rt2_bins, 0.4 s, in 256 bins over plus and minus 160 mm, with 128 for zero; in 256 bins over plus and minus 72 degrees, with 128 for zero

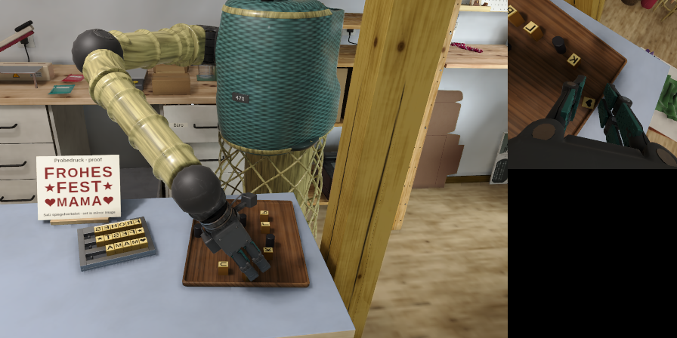R 685 315 894, -40 31 -86, 62 79 -1, 34. Base. Camera 1269 606 1460, -79 -40 -47, -48 88 4

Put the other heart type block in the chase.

0 128 128 124 128 128 128 177 128 128 128
